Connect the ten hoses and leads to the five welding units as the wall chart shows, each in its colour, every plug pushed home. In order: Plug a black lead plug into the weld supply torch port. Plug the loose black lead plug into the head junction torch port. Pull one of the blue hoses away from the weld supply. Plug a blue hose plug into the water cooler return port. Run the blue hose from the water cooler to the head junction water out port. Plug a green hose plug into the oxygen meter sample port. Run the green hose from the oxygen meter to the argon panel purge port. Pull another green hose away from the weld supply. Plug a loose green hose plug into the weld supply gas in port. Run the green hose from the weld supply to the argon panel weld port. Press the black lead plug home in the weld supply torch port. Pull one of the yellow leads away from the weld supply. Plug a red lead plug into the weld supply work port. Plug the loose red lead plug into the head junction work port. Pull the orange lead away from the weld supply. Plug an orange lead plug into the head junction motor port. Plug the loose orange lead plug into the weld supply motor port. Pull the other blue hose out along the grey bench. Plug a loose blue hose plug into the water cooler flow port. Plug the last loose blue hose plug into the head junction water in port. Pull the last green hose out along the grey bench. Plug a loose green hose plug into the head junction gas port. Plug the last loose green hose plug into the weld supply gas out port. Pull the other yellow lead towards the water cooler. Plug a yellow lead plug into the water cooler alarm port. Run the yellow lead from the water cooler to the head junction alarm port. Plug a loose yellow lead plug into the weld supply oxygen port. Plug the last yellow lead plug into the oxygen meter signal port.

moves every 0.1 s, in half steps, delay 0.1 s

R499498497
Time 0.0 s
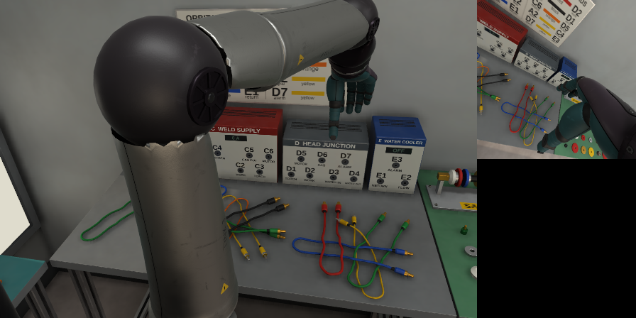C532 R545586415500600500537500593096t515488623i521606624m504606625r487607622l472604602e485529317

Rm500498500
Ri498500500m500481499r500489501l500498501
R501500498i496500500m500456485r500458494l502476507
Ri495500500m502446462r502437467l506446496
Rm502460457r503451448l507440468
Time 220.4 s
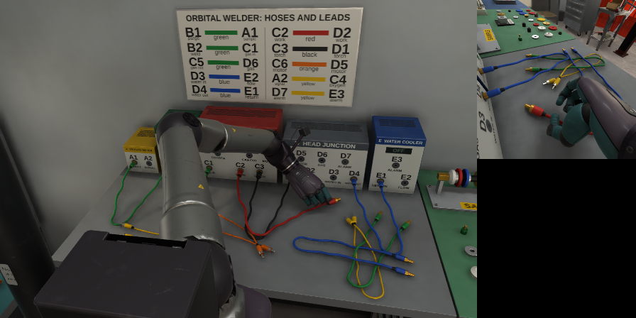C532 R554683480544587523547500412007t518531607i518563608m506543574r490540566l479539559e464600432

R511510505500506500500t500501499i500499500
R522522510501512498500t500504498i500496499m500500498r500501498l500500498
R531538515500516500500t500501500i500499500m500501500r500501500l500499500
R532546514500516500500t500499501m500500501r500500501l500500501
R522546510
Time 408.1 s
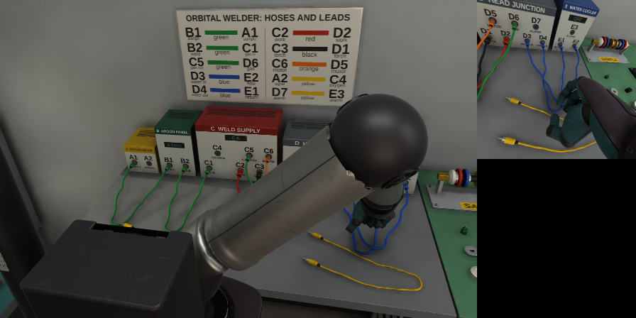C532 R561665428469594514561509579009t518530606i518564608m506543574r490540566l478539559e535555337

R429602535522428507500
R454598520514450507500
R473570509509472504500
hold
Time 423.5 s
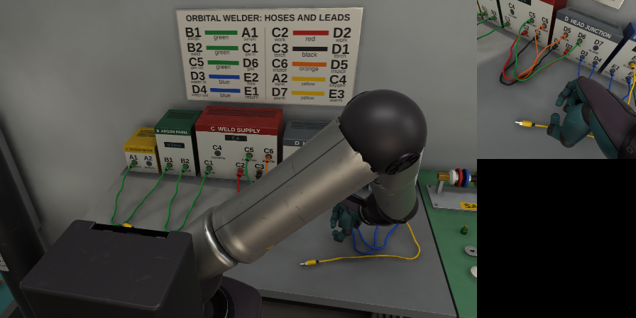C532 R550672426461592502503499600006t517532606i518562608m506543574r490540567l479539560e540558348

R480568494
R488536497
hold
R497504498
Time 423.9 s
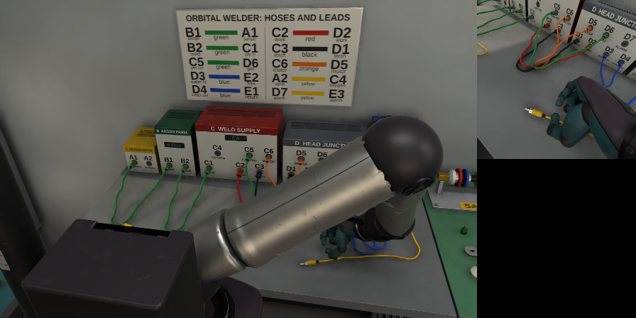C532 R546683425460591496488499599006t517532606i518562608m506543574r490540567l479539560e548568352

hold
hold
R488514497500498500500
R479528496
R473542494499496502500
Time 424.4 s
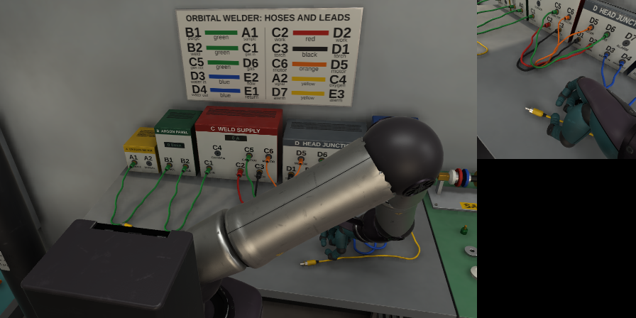C532 R546684425460591495488499599006t517532606i518562608m506543574r490540567l479539560e548569352

R473548494
R479548496
R487542498
R494528498
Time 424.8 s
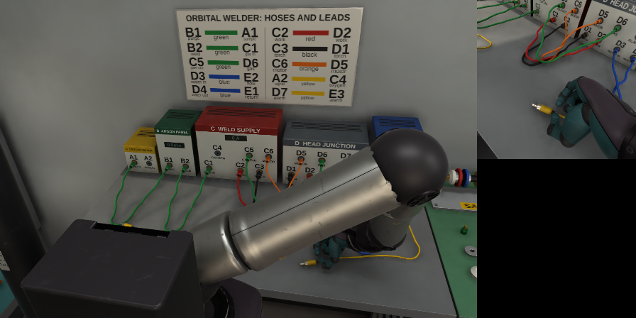C532 R542691424459591494486500599006t517532606i518562608m506543574r490540567l479539560e551574352

hold
hold
R497504498t500505500i500495500
hold
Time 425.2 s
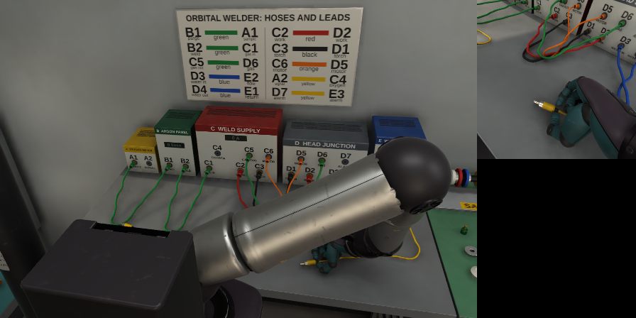C532 R542694424459591494486500599006t518532606i518562608m506543574r490540567l479539560e553577353

hold
Ri500496501
Ri500496501
Rt500497500i500501500
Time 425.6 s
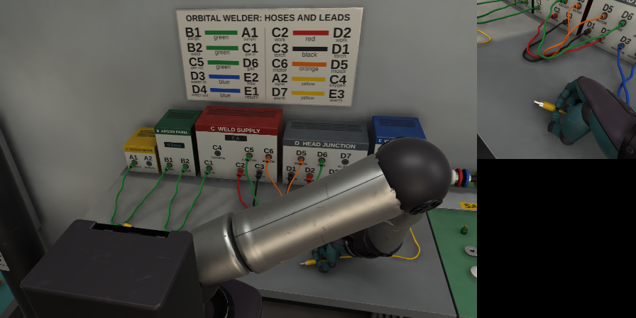C532 R541694424459591494486500599000t518536606i519557607m506543574r490540567l479539560e553577353

Rt500500499i500499499m500500499r500500498l500500499
Rt500502498i500498498m500500497r500500497l501500497
R498500499t500503499i501496499r500500497
R498496499m500500497r500500497l501501497
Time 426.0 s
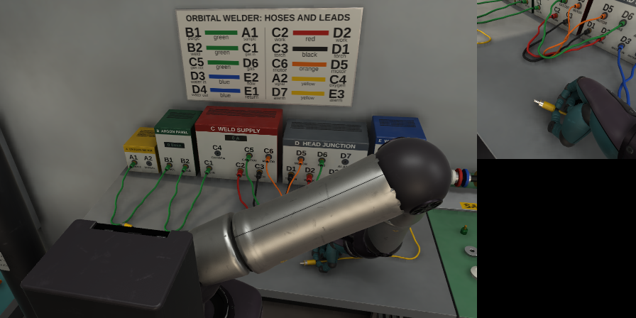C532 R541694424459591494486500599000t518536605i519555606m506543573r490540565l479539559e553577353

R498486499t500503500m500500497r500500497
R498472499m500500497r500500497l500500498
R498458499t500502500i500498500m500500497r500500497l500500498
R498464499m500500497r500501498
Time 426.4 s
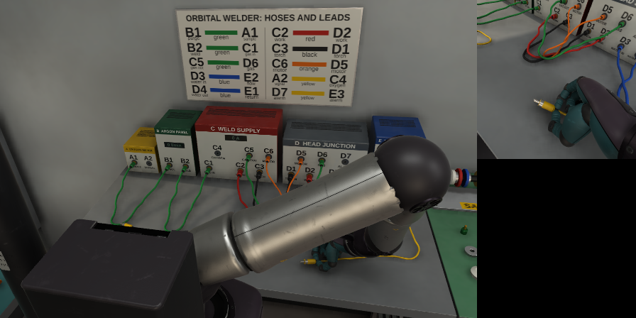C532 R541693424459591494486500599000t518537606i519554607m506544569r490540561l479540555e552575352

Rl500501499
R498490499m500501500l500501500
hold
hold
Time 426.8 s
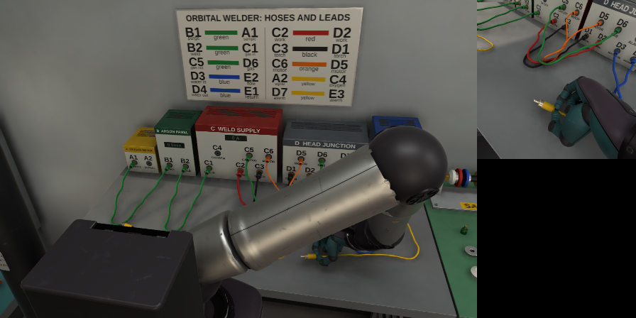C532 R541689424459591494486500599000t518536606i519554608m506544567r490541559l478541554e550572352

hold
R501470498498512496500
R504438498496526492500t500503499i500497499r500501500
R508400498490548486500
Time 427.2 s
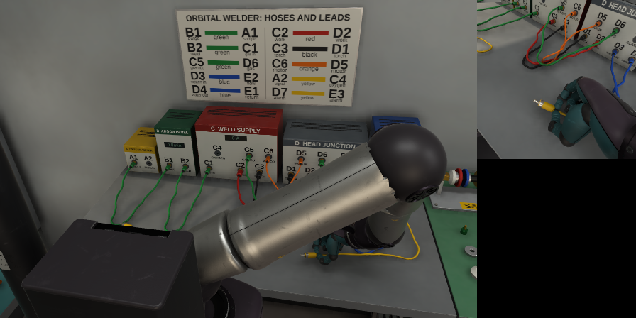C532 R542686424460591495489501599000t518536606i519554608m506544567r490541560l478541554e549571352

R512380503487566484500m500500499
R524386530484582485500t500504498
R535408559483590486500t500505498i501496498m500500498r499501499l500500499
R542442582485590490500i501495497m500500498r499501498l500500498
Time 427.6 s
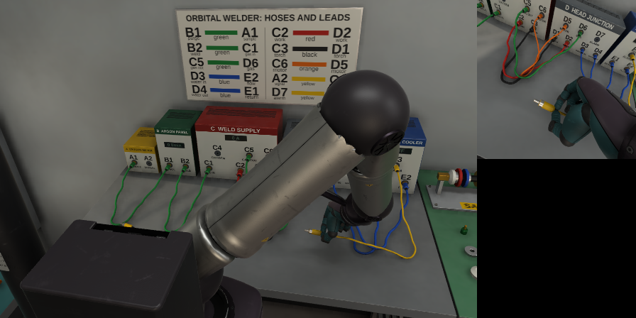C532 R545669426467594501526508596000t517537606i519554608m507544566r490542560l478541554e534552350

R545468592488584492500t501506497m500500498r500501497l500501498
R543486591492578495500t501507497i501494497m500500498l500501498e429476626
R539492586496572495500t501508496i501493496e431490627
R537496579499568494500e427498626
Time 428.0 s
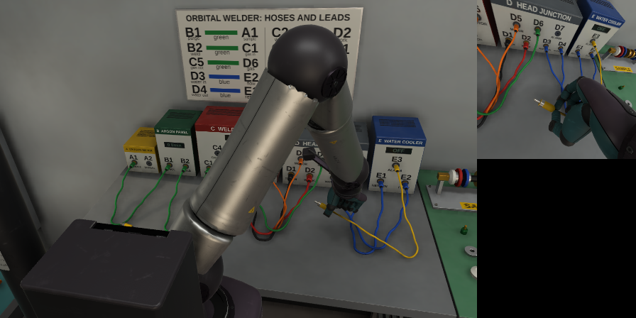C532 R552664441472596508566513574000t517537606i519553608m507545564r490543557l478542551e520543367

R534496575501564496500e416506632
R533498577502562494500e402518642
R536498581504564493500e387534651
R538498585505566492500e374552656
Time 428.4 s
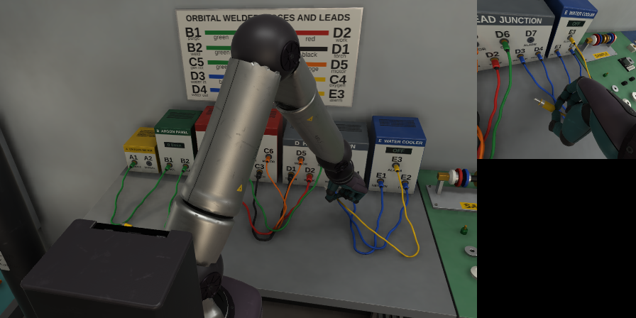C532 R558664453478596518588512546000t517537606i519553608m507545563r490543556l478542551e508543387

R542500592507572490500e355584666
R548504606509578487500e338628678
R550514617508576484500e342672676
R547530622509568482500
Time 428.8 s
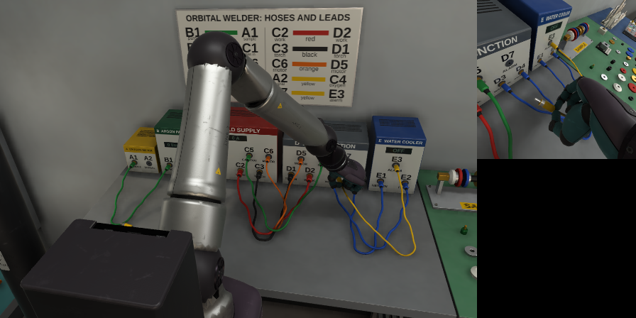C532 R566666468491596528599507507000t517537606i519553607m507544563r490543556l478542551e488554412

R536538612505550484500
R524538595
R514526566
R507514536
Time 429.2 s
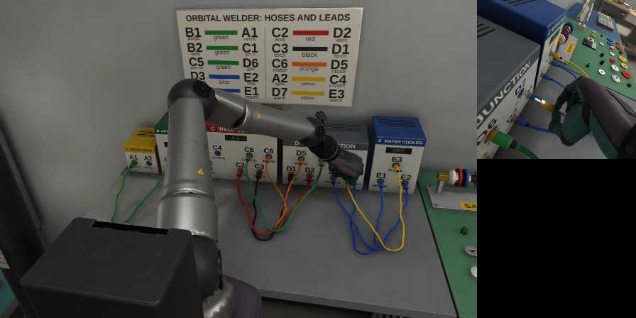C532 R572671486505595531598501481000t517537606i519553607m507544563r490543556l478542551e472582433

R503506517501502498500t501506497i501495497m500501499r499501499
Rt501504498i501497499
Rm500500501r500500501l501500501
Rm500499502l501499501
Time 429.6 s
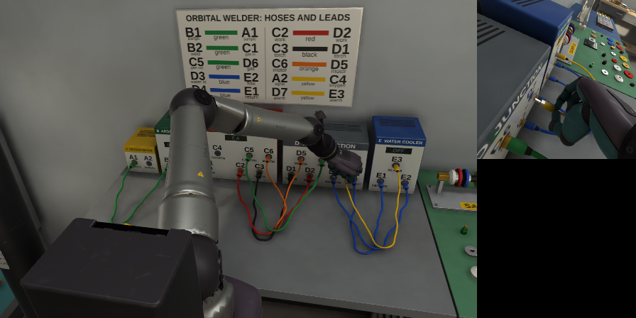C532 R573672490507595531598500479000t517537607i519553608m507545562r489543556l478542551e472588435

Rm500499503r500499502l501499502
hold
hold
R503498495
hold
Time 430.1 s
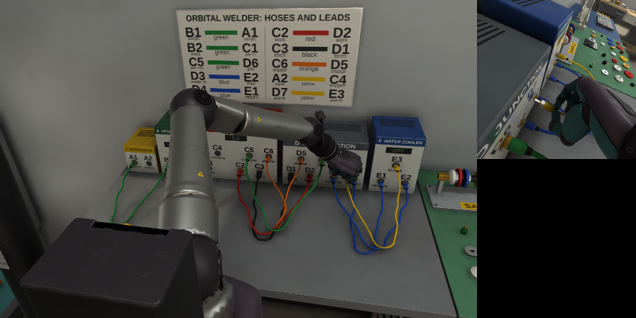C532 R573672490507595531598500479000t517537607i520553608m507544566r490542558l479541553e472588435

hold
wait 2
R506504502
R511508505
hold
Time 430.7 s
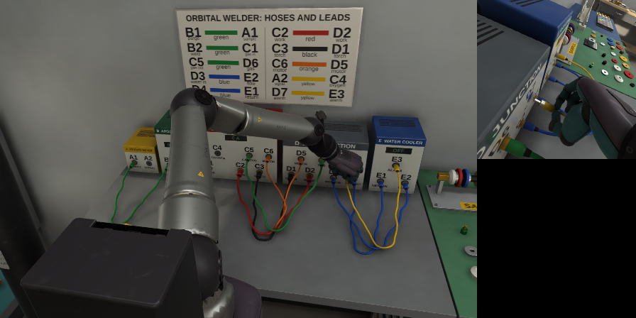C532 R573672490507595531598500479000t517537607i520553608m507544566r490542558l479541553e472588435

hold
R503500499
hold
hold
R500498500
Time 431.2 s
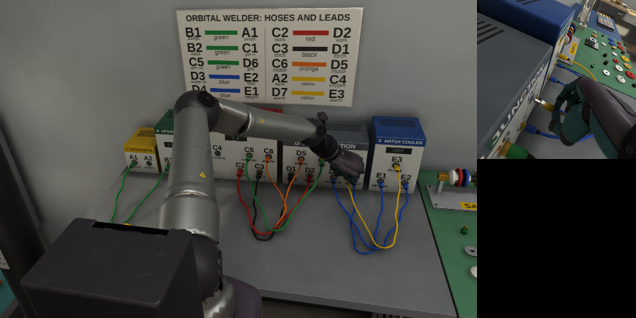C532 R575673490507595531598500479000t518537607i520553608m507544566r490542558l479541553e474589435

R499496502
R499496504
R502496508
R499488509
R496480507
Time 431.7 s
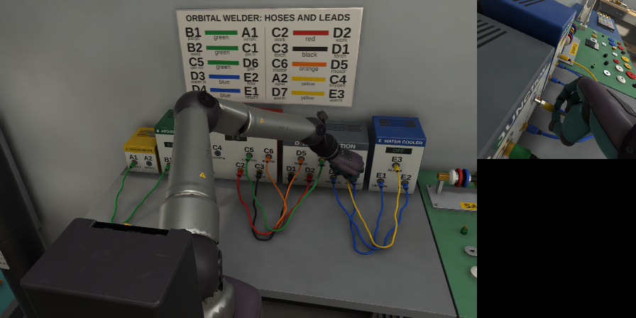C532 R575673491507595531598500479000t517537607i520553608m507544566r490542558l479541553e474590436

R493476507
R493476510i500495498
Rt501505497i500494497m500500499r500500499l500500499
Rt501506497i501493496m500500498
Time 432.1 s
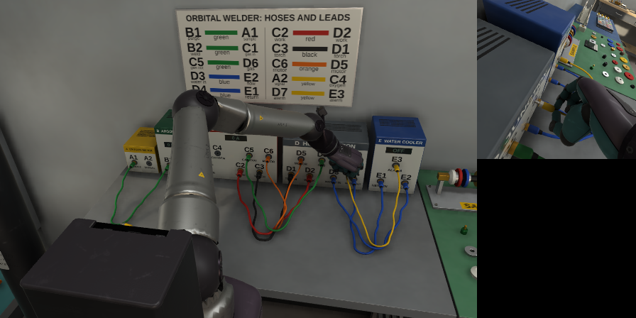C532 R574670492507595531598500479000t517537607i519554609m507544566r490542558l479541553e473589435

Rt502507496m500501498r500501498l500501499
R499496504t502508496i502492495l500501499
hold
Rm500500499r500500499
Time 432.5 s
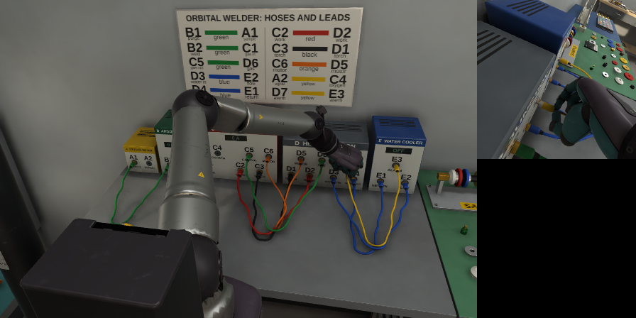C532 R574669492507595531598500479000t517537607i519554609m507545563r490543557l478542552e473589435

Rt501510495i501490493
R497496508t502514492i502486490
R498494511i501485489
R496494514t502514492
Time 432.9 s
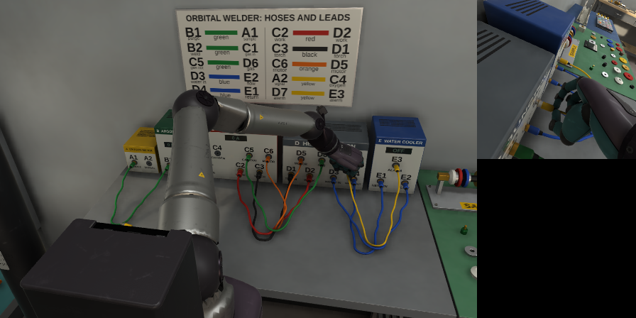C532 R574669492507595531598500479000t517539606i520555609m507545563r490543556l478542551e473589435

R496494514
R497494515
R496494517
R497494519
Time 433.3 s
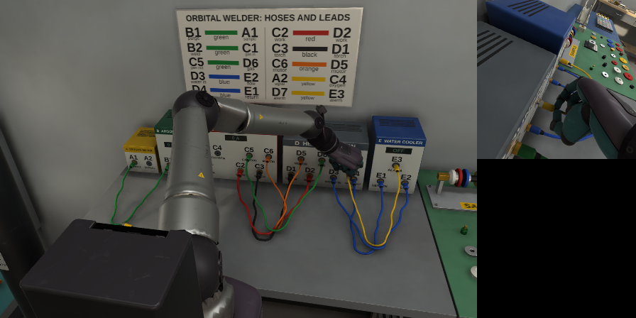C532 R574669493507595531598500479000t516539606i519555609m507545563r490543556l478542551e473589435

R497494522
hold
hold
R503496507
R504498501
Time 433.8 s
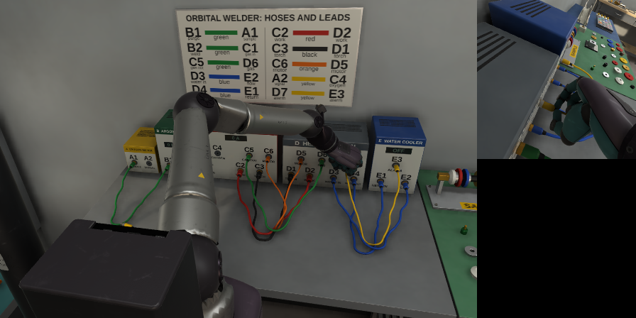C532 R574669494507595531598500478000t516539606i519555609m507545563r490543556l478542551e474590436

R504498498
R502498494
hold
R501496496
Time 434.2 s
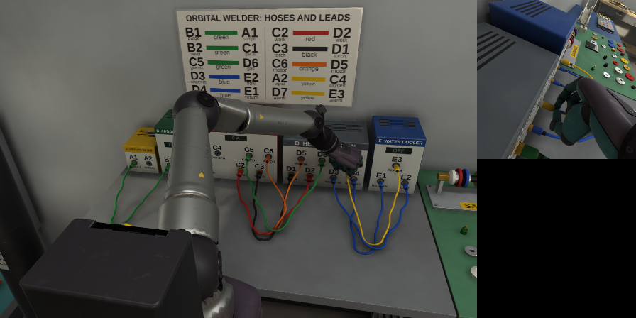C532 R574669494507595531598500479000t517539606i519555609m507545563r490543556l478542551e474590435

hold
Rt502509495i502488492l500500499
Rt502508496i502489493
Rt502509495i502488492
Rt502510494
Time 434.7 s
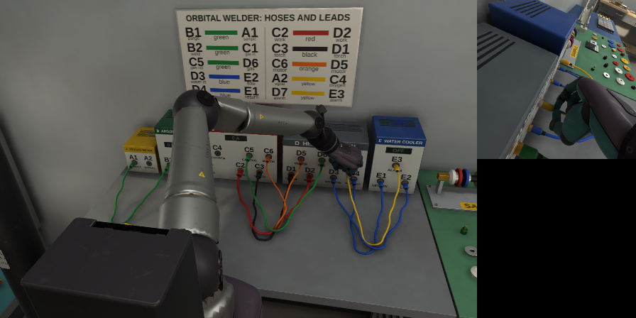C532 R574669494507595531598500479000t517539606i519554609m507545563r490543556l478542550e474589435

R501498498t502506496i502493494m500500502r500499502l501500501
Rt501499499i500502497m500499506r500499503l501499503
R502498501t500493501i499508498m500498509r500498508l501498506
Rt500492502i499509499m500499508r500499505
Rt500494501i499507501m500500506
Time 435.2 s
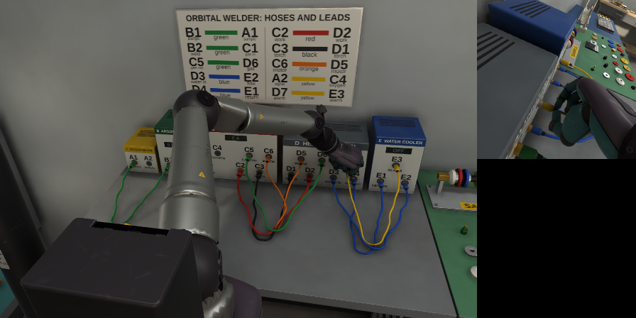C532 R574669494507595531598500479000t517536606i519557607m507544569r490541560l478540554e474589435

Rt500498500i499502501r500500502l500500502
hold
Rr500500502l500500502
R498496496t500494500i500505500r500500502
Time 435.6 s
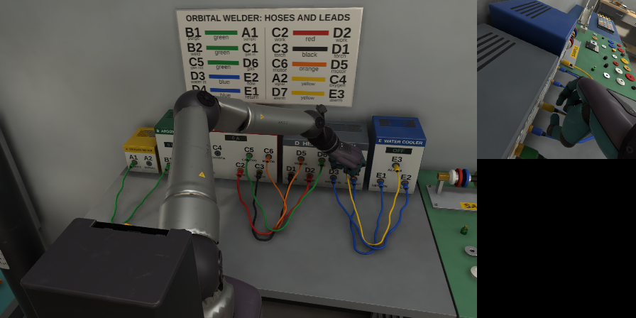C532 R574669494507595531598500479007t517531607i518563608m507543574r490541564l478540558e474589435

R493476488
R483458479500498500500l501500501
R450456453498494503500
R414470427497492505500l500499501
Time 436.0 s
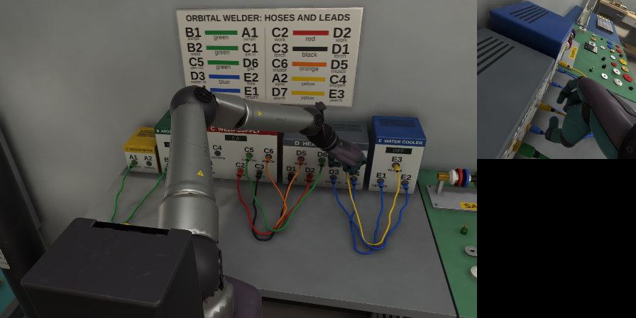C532 R573665492507595531598500480015t517525607i518568608m507544574r490541566l479540559e472587434

R376484423496488509500
R352494434496486509500
R337498450493484510500
R330500460493482510500
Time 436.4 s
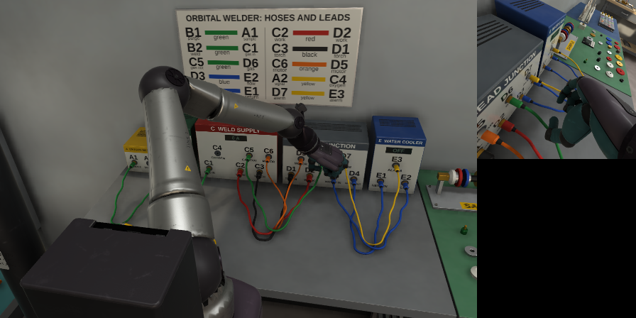C532 R553662481501595530599504486015t517525607i518568608m507544574r490541566l478539560e460573427

R329500465493482510500
R328500466493480510500
R327500468495480508500
R327500468495478508500e405474416
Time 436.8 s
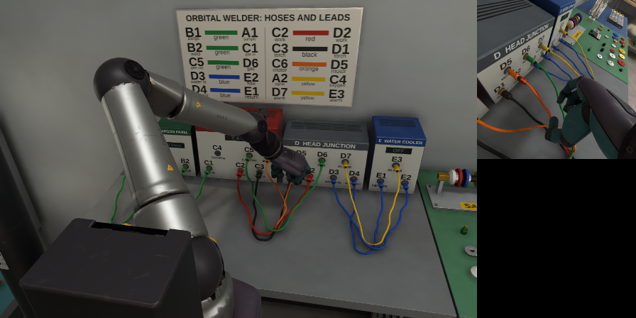C532 R525663476493596527600508496016t517525607i518568608m507544574r490541566l478539560e444565416

R327500468497478505500
R329500469499478504500
R330500467501478503500
R328500466503478502500
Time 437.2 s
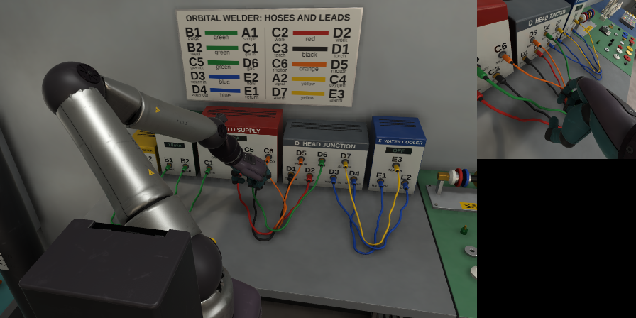C532 R497663471488596524599511508016t517525607i518568608m507544574r490541566l478539560e428561402

R327498468504478501500
R327500468507478500500
R327500468509480497500
R328500466509480497500
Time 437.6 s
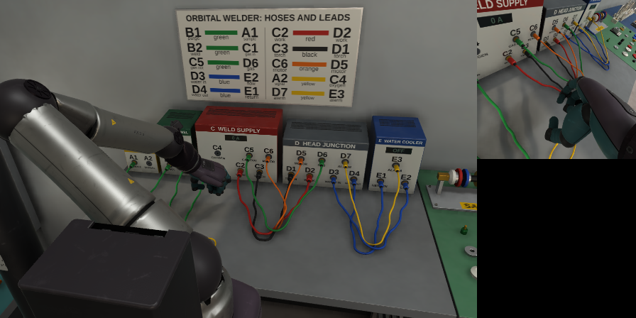C532 R469663466485596525597510520016t517525607i518568608m507544574r490541566l478539560e414562384

R326498467512480496500
R327500468514480497500
R329510469515482495500
R337528472515484495500
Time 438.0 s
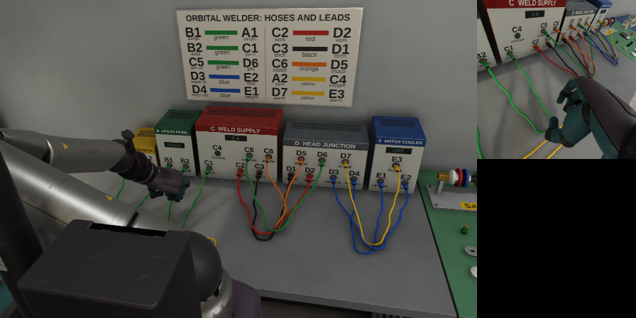C532 R441663461484594530595506531016t517525607i518568608m507544574r490541566l478539560e402568364

R363566479512484496500
R396600487511486498500
R435608493508490498500
R463594498507492500500
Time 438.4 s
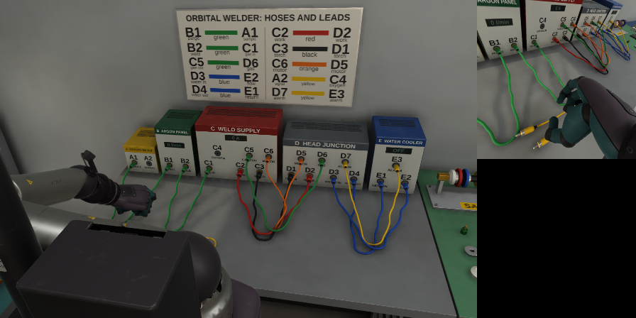C532 R419673459484592535592501539016t517525607i518568608m507544574r490541566l478539560e394582350

R484560499
hold
R500512500
hold
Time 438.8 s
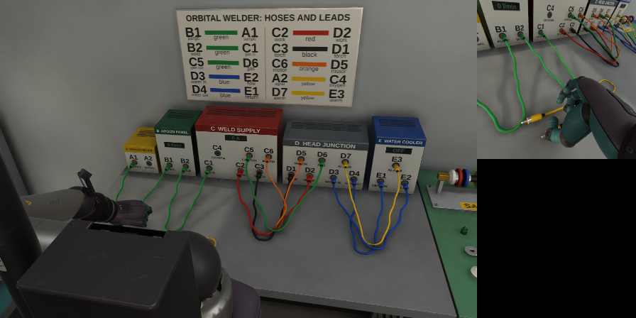C532 R416683459483591537591500542016t517525607i518568608m507544574r490541566l478539560e391592350

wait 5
R502498501
hold
hold
hold
R496512509
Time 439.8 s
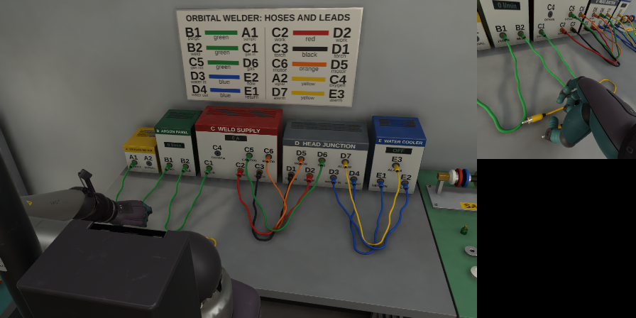C532 R416684459483591537591500542016t517525607i518568608m507544574r490541566l478539560e391592350

R491526518
R488540526500502500500
R489548524
R491548518
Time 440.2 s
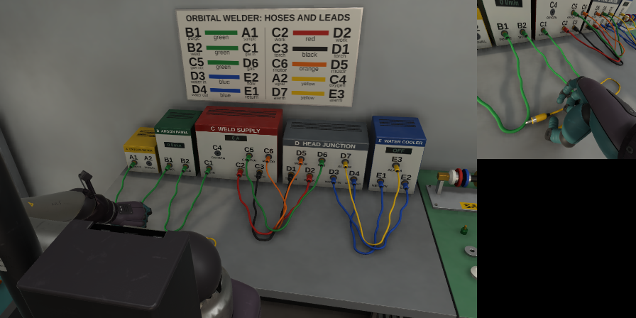C532 R415687461483591537591500541016t517525607i518568608m507544574r490541566l478539560e390596353

R496542509
R499528504
hold
R503506499
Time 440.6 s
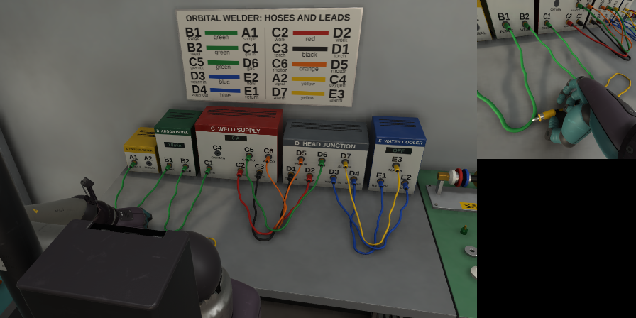C532 R413694464483591537591500541016t517525607i518568608m507544574r490541566l478539560e389601356

Rt500505500i500495500
hold
Ri500495500
Ri500495500
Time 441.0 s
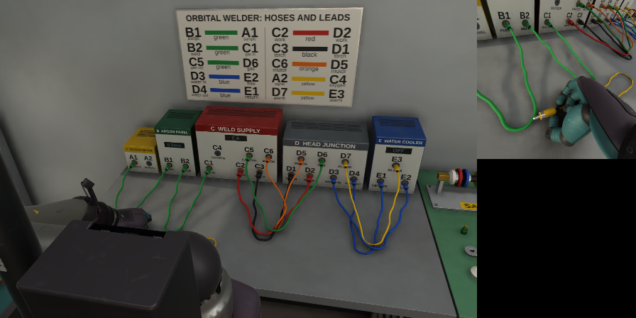C532 R413694464483591537591500541011t518528606i518564608m507544574r490541566l478539560e388602356

Rt499502500i500495500
Rt499502500i500495500
Rt499504500i500495500
Rt500499500i501495500
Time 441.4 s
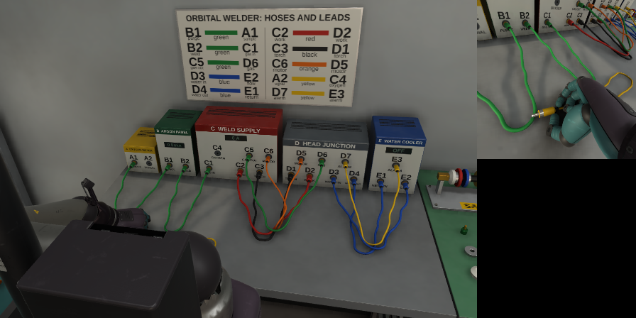C532 R413694464483591537591500541006t518530606i518559608m507544574r490541566l478539560e389602356

Ri501495500
Ri501495500
Rt500502500i500500499l501500499
Rt500505499i500498498m500500497r500500498l501501498
